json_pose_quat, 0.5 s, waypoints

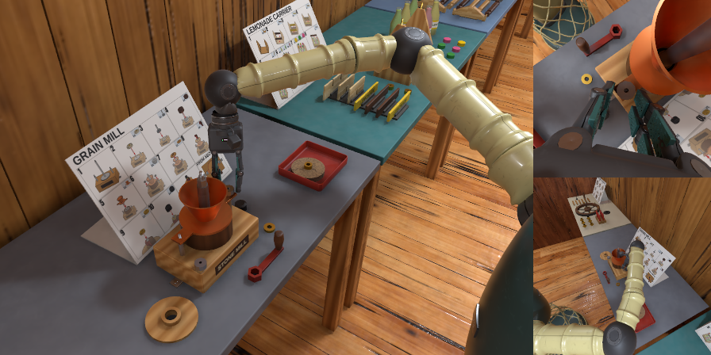R 782 -211 145, -12 29 -95, 93 38 -1, 35. Base. Camera 398 615 903, 25 -73 -63, -95 -33 0
{"arm": {"position": [0.782, -0.211, 0.145], "rotation": [0.133, -0.551, -0.819, -0.086], "gripper": 0.035}, "base": [0.000, 0.000, 0.000]}

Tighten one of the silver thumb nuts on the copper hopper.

{"arm": {"position": [0.791, -0.204, 0.145], "rotation": [0.153, -0.319, -0.934, -0.050]}}
